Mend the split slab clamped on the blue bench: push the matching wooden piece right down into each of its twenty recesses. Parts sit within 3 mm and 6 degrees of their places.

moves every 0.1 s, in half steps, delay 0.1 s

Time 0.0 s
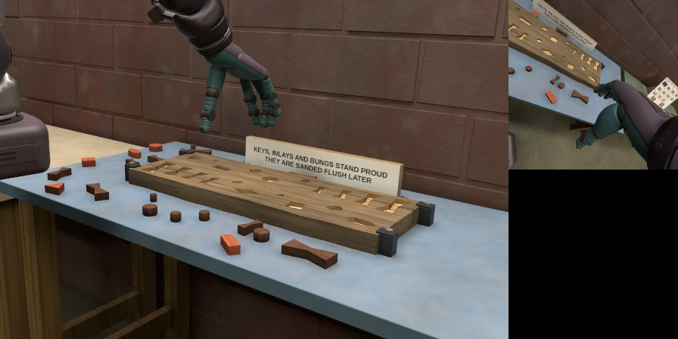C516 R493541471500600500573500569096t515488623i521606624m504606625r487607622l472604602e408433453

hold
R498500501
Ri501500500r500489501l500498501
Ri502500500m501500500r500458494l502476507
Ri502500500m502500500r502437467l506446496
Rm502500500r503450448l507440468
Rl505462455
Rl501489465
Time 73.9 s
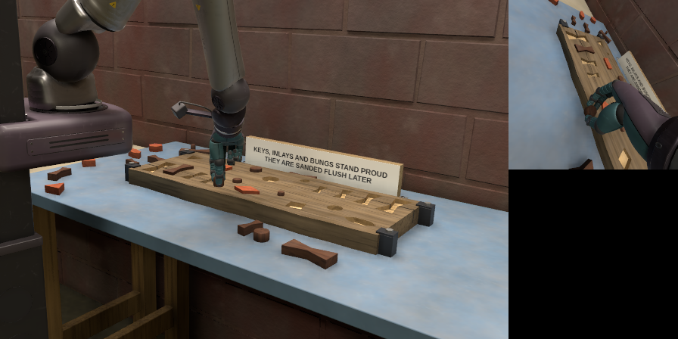C516 R489586553500600500496500600016t515532624i524563625m506563625r490541558l479540553e476457486

R606496582500528500500
R607498584500528500500r499501499l500501499
R607500584500528500500
R605498585501526497500
R605498585501526497500e519522593
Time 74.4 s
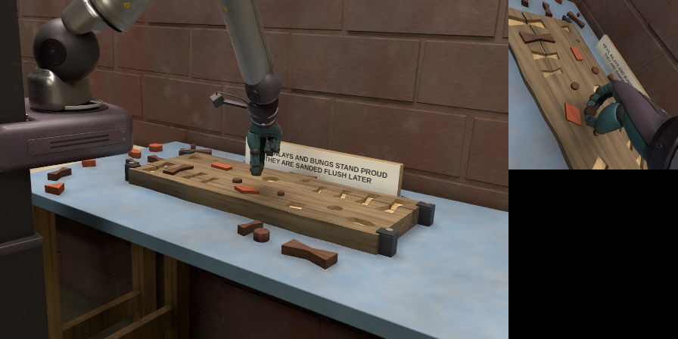C516 R510585569499600499514501599016t515532624i524563625m506563625r490542556l478541551e482460503

R604498583501526497500
R604498583499526498500
R596498577499524498500
R584498566499522498500
R561498549501516497500
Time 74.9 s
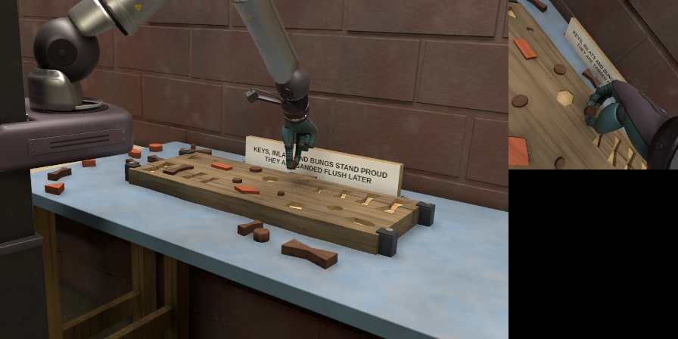C516 R531585586499600499531501595016t515532624i524563625m506563625r490542556l478541551e484466523

hold
R512498511
hold
hold
hold
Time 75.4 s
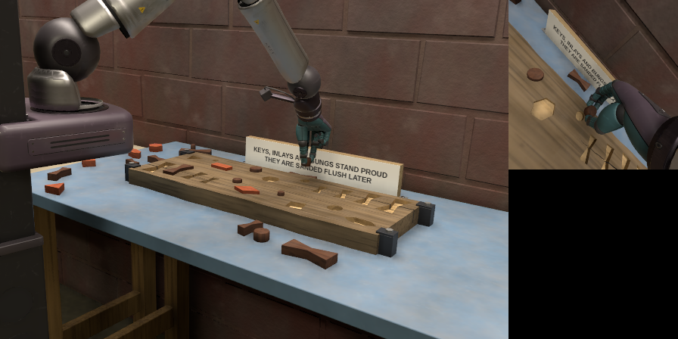C516 R537585591500600500536500593016t515532624i524563625m506563625r490542556l478541551e484467527

hold
hold
R499498496
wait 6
R497526497
R497550497499502503500
R497564497
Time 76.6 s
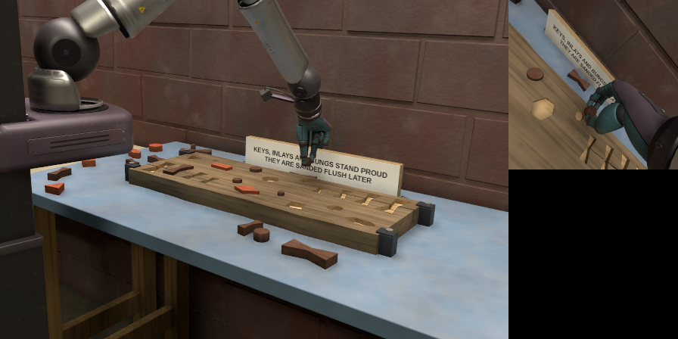C516 R537587590500600500536500593016t515532624i524563625m506563625r490542556l478541551e486470526

R499556498
R497548499
R499542496
R497530499
hold
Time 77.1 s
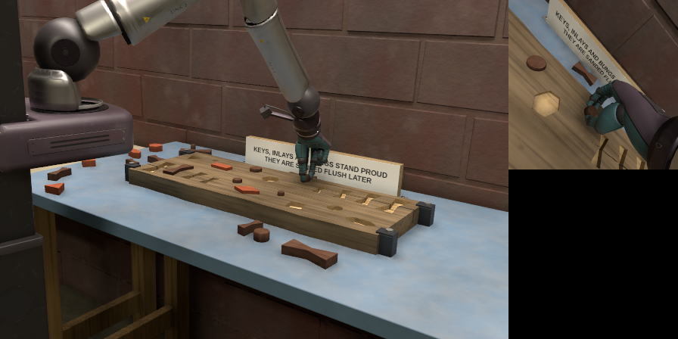C516 R537597590499600500537500593016t515532624i524562625m506563625r490542556l478541551e490476525

hold
R497522497
hold
hold
R497510497t501512496i499495498m500495498
R497500499t500499500i500499500m500499500
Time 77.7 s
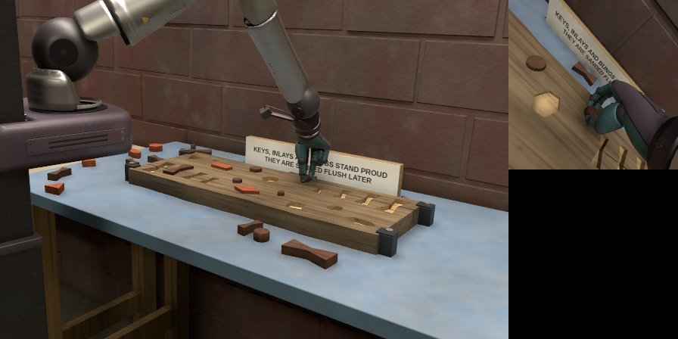C516 R537597590499600500537501593016t515532624i524563625m506563625r490542556l478541551e490476526

R497498499t500498500i500502500m500502500
R497494499t500496500i500504500m500504500e495494504
R497480497t500498500e489484506
R497464499e482474510
R503462508t500498500r500500503l500500502e482476517
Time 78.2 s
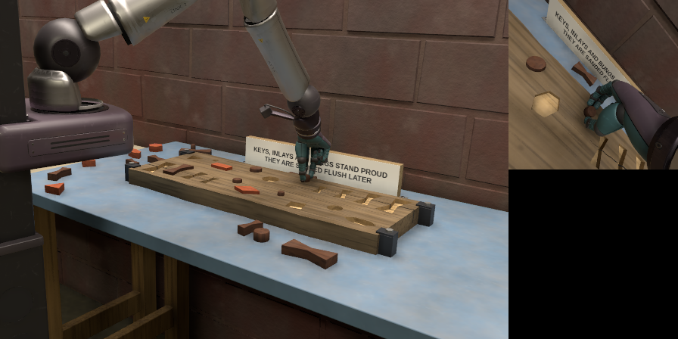C516 R537594590499600499537501593024t515528624i524566625m506567625r490542556l478541551e489474526

R506470519i500501501r500499504l500499503e486486526
R511488532t500498501i499501501m500501501r501497504l501498506e491504535
R513498538r500499505e496514537
R509512526501500497500r500500504l500500503e503520527
R504518511r500501503l500500502e508520510
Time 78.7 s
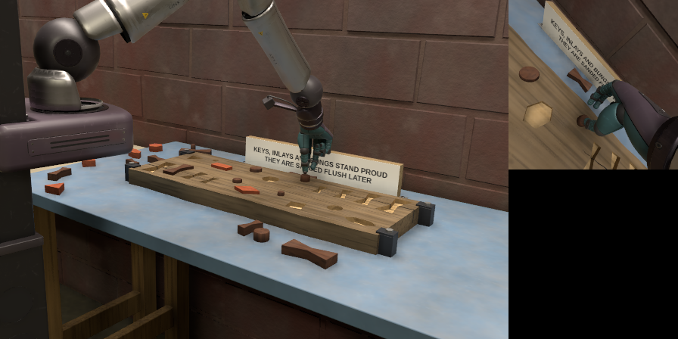C516 R539592596499600500537501593028t515525625i524568626m506568626r490540563l478540557e487474532

R497526499r500500502l500500502e513522500
R498528494r500500502e515524495
R496534495500500500500e518528496
R497536497r500500501e519530494
R495536498
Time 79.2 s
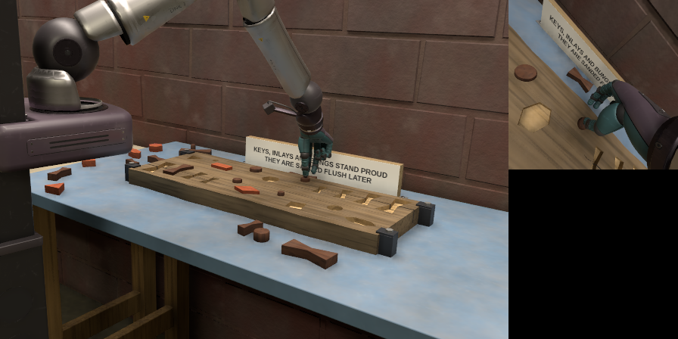C516 R539594596500600500537500593027t516526624i523568626m506568626r490541566l478540559e488476533

R495536498t499499500
hold
hold
hold
R495488491t499491502i500507500m500507500
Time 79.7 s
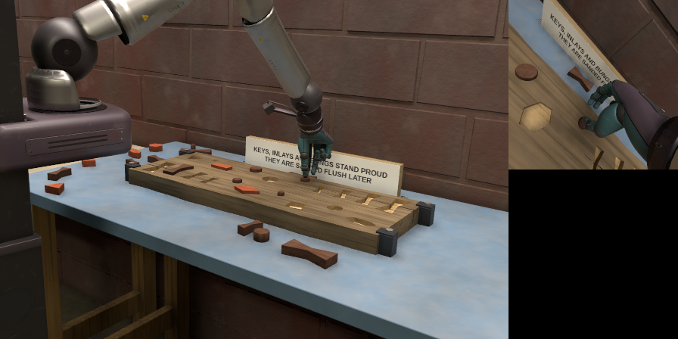C516 R539595596500600499537501593026t515526623i523568626m506568626r490541566l478540559e488476534

R491448480t499489502
R480430448t500487502
R467426410t501496500
R450454380t501501500
R447478368
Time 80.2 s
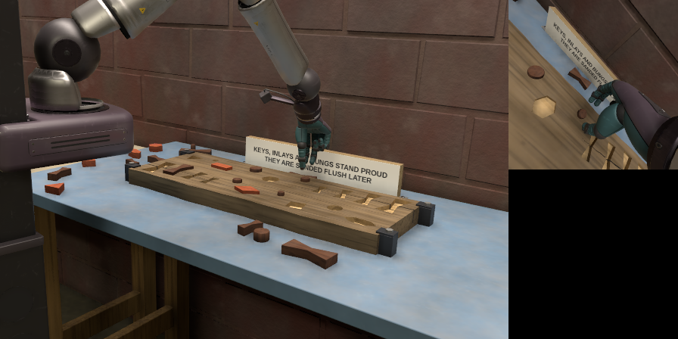C516 R535585584500600500537500593043t515517625i523575626m506575626r490541566l478540559e484465521

R446494366t500502500e489468381
R445500364
R445500364
R445500363
R445498363
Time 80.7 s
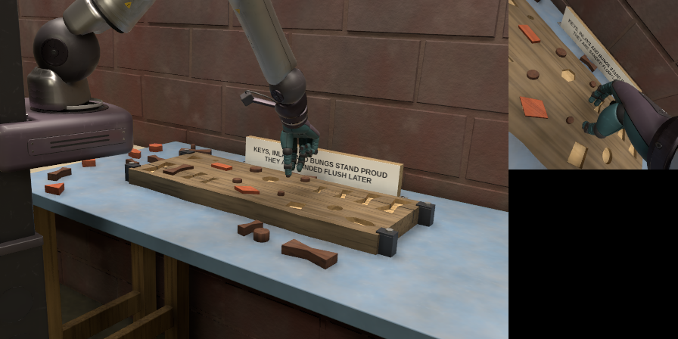C516 R524584557500600500537500593042t515518625i523575626m506575626r490541566l478540559e481460495

R443500365
R443500365e451482411
R443502365
R447510368
R449526376
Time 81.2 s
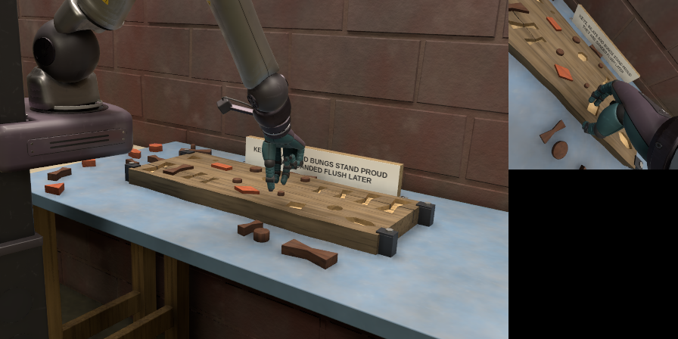C516 R513584529500600500537500593042t515518625i523575626m506575626r490541566l478540559e471457475

R461564405
R473598439
R486612471
R494600489
R497566499
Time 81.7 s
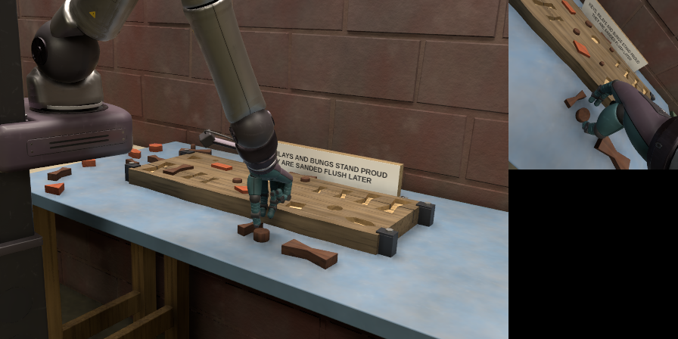C516 R508602515500600500537500593042t515518625i523575626m506575626r490541566l478540559e473472458

hold
hold
hold
hold
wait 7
Rt500506500i500495500m500494500
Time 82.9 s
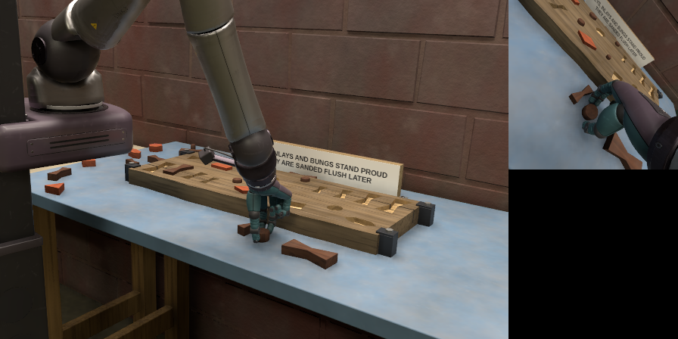C516 R508606516500600500537500593042t515518625i523575626m506575626r490541566l478540559e474477456

hold
Rt500506500i500495500m500494500
Rt500505500i500494500m500494500
Rt500505500m500494500
Rt500502499i500499499m500499499
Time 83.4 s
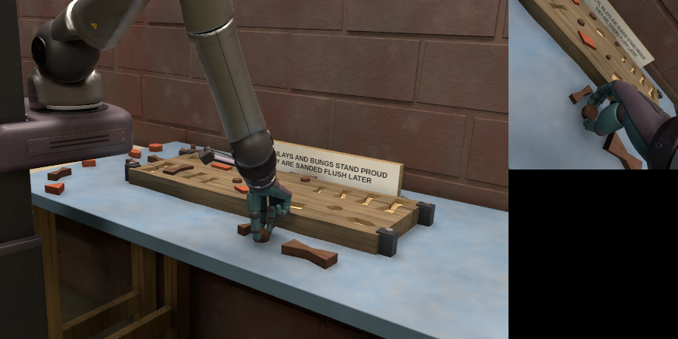C516 R508606516500600500537500593029t515524625i524568626m506568626r490541566l478540559e474477456

Rt501514496i499495498m500495497r500500499l501500499
R498500501t502526492i499489497m500489495r500500497l501500498
Rt503532488i498485496m500485494l501500497
Rr500500497
R499484503i498484495m499484494r500500497l500500498
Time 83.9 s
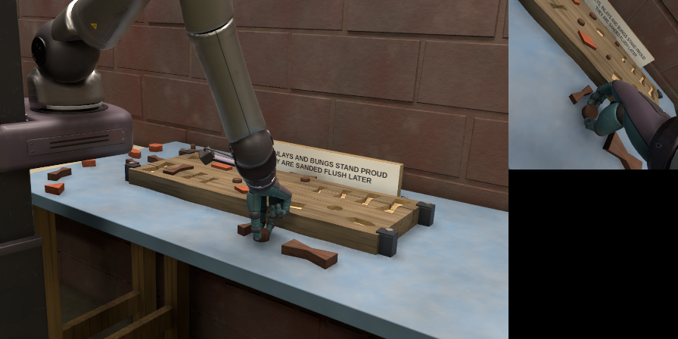C516 R508606516500600500537500593026t515527624i524567625m507568625r490540563l479540556e474477456

R501456502l500500498e490450533
R509424508r500500497l500501498
R525400517
R551400531i497484495r500501497l500501498
R579418547
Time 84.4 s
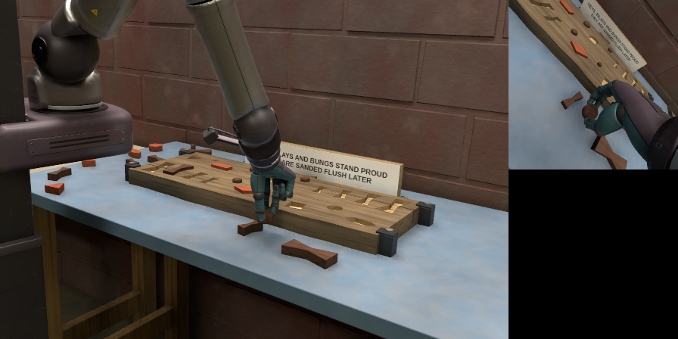C516 R511592518500600500537500593025t515527624i524567625m506568625r490541559l479541553e471462467

R603446560
R616472568t504530489r500501498l500501498
R621488569
R621498569
R612500563r499501499e554538579
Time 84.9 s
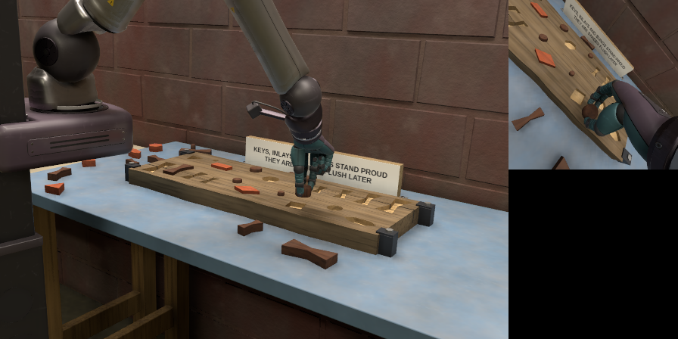C516 R535585531499600500537500593025t515527624i524567625m506567625r490542556l478542551e480462486

R597500556
R569498542
R538498525
hold
R503498501
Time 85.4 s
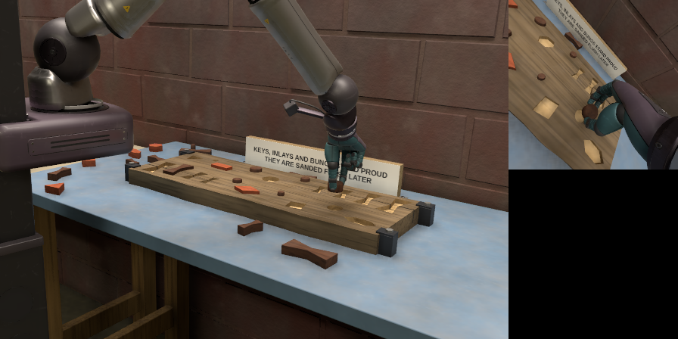C516 R549585539500600500537500593025t515527624i524567625m506567625r490543556l478542551e486467496

hold
hold
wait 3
R497518499
R497538497
R497552497
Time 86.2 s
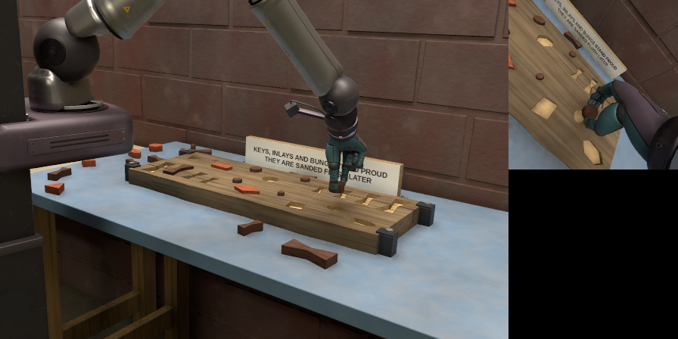C516 R549588539500600500537500593025t515527624i524567625m506567625r490543556l478542551e487469495

R497550499500498500500
R498540501
R498532501
R498530501
R497530499
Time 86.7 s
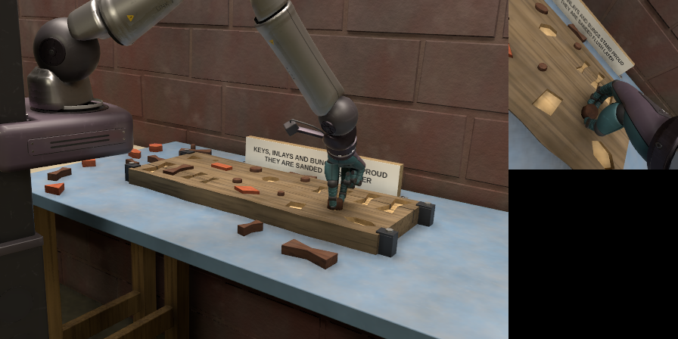C516 R549596539500600500536500593025t515527624i524567625m506567625r490543556l478542551e491475493

R497524499
hold
hold
hold
R497510499t501516495i499492498m500492497
R497500499t500501500i500500501m500499500
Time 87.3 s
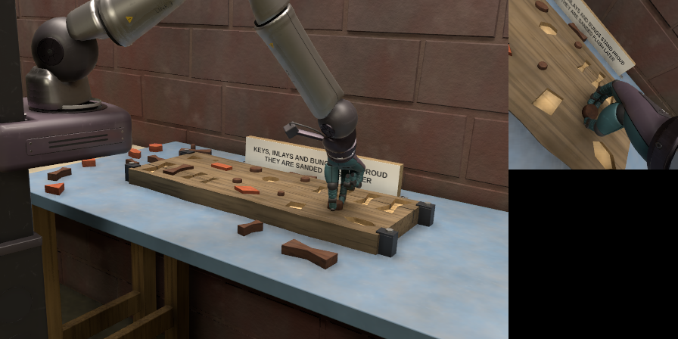C516 R549596539500600500536500593025t515527624i524567625m506567625r490543556l478542551e491476493

R497498499t500498500i500502500m500502500
R497494499t500497500i500505500m500504500
R497480499t500495500i500507500m500506500r500499502l500499501
R498464501t500495500i500506500m500506500r500498506l501497503
R502462512t500497500i500502500m500502500r500499505l500499504
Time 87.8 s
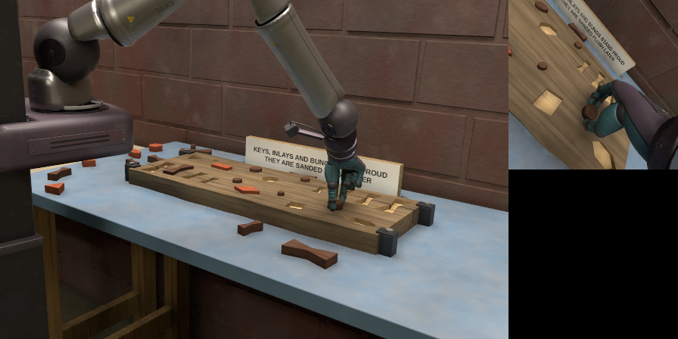C516 R549595539500600500536500593036t515521624i524573625m506572625r490542557l478541551e490474494

R507472525t500499500i500499500l500499503
R512488540t500501500r500500502l500501504
R516498545r500500502l501499504
R510510530r500500502l501499504
R503520514r500500502
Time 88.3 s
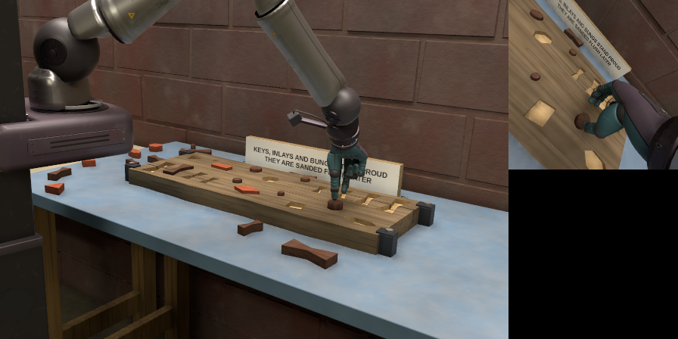C516 R551591545500600500536500593038t515520624i524573625m506573625r490541563l478539558e491473499

R497526499r500500502
R495528498r500500502
R495532498
R496536499r500499501
R493536498
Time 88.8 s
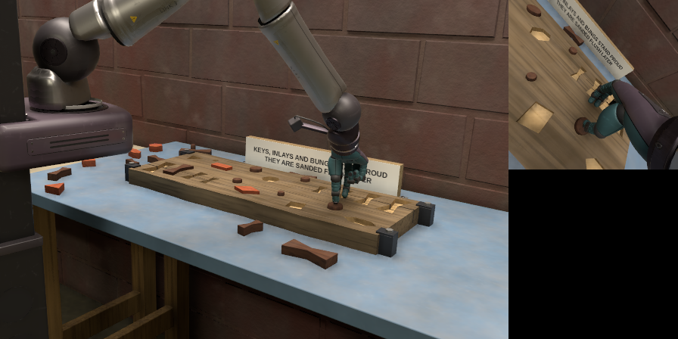C516 R552594546500600499536501593037t515521624i524573625m506573625r490541565l478539560e492476499

R493536498502500499500
hold
Rt500499502
hold
hold
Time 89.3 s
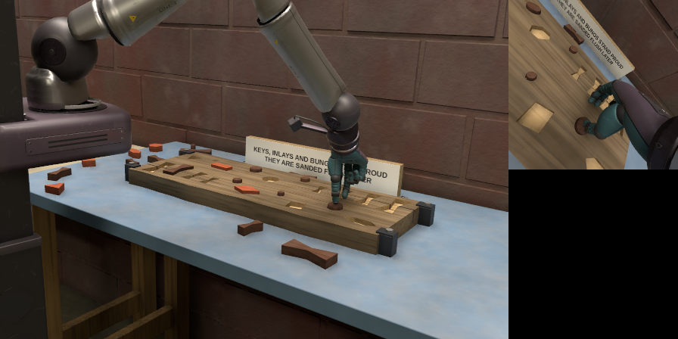C516 R552595546500600498537502593037t515521623i524573625m506573625r490540566l478539559e492476500

R492496490t500502501i500495500m500495500e495494485
R488462479t500503501
R479452450506508498500t501503501
R468450420505516496500t501507499i499496499m500497499
R453472393502520499500t500501500i499500500m501500500
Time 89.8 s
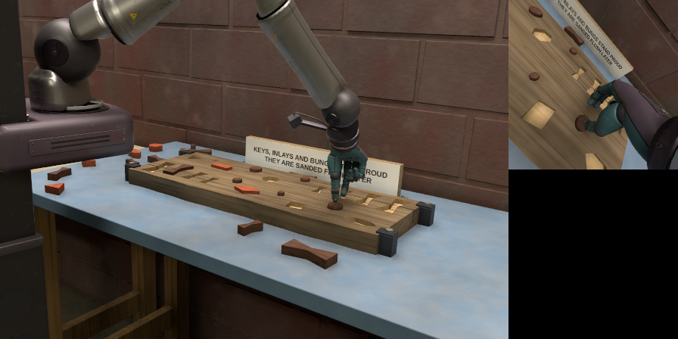C516 R550590542500600499538501592029t515524625i524568625m506569625r490540566l478539559e488469495

R452488383502522499500i500501500
R451498381500522500500
R451500381500522500500t500499500
R449498380500520500500
R449500380500520500500e453482429
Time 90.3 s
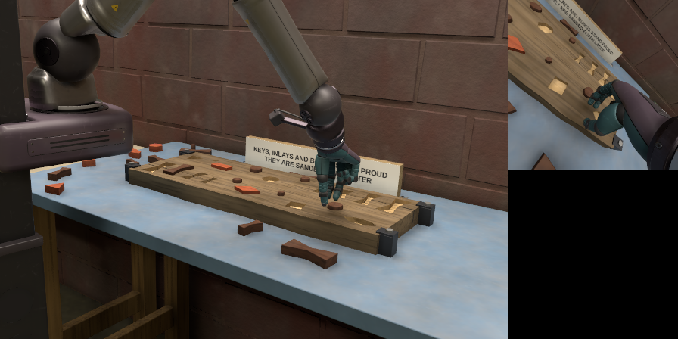C516 R540588518501600500552500585028t515525625i524568625m507569625r490540566l478539559e479464477

R447506383500520500500
R452520390500520500500
R463552417500516500500
R479582450
R489596480
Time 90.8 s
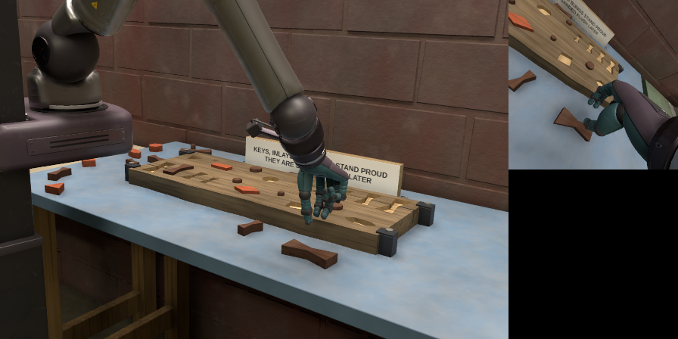C516 R531593496501600500563499578028t515525625i524568625m507569625r490540566l478539559e473467462

R496586495
R497556499
hold
R498508501
hold
